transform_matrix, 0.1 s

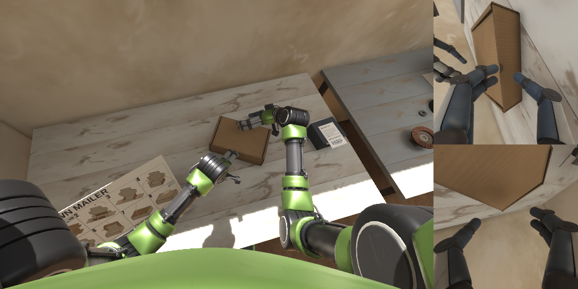R 586 -112 143, 21 76 -62, -74 53 40, 85, tips 0 -52 146, 12 48 147, -12 51 146. L 427 -52 94, 66 -43 -62, -52 33 -79, 25, tips 0 21 145, 12 -20 146, -12 -21 146. Base. Camera 96 2 902, 44 1 -90, 2 -100 0
right matrix: -0.634 -0.745 0.206 0.586 -0.379 0.532 0.757 -0.112 -0.674 0.402 -0.620 0.143; gripper: 0.085; thumb: 0.000 -0.052 0.146; index: 0.012 0.048 0.147; middle: -0.012 0.051 0.146
left matrix: -0.541 -0.518 0.662 0.427 -0.841 0.334 -0.426 -0.052 0.000 -0.787 -0.616 0.094; gripper: 0.025; thumb: 0.000 0.021 0.145; index: 0.012 -0.020 0.146; middle: -0.012 -0.021 0.146
base: 0.000 0.000 0.000

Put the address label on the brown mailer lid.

right matrix: -0.738 -0.586 0.335 0.561 -0.099 0.586 0.804 -0.187 -0.667 0.560 -0.491 0.146; gripper: 0.066; thumb: 0.000 -0.041 0.146; index: 0.012 0.037 0.147; middle: -0.012 0.039 0.146
left matrix: -0.540 -0.518 0.664 0.427 -0.842 0.333 -0.425 -0.052 -0.001 -0.788 -0.615 0.094; thumb: 0.000 0.022 0.145
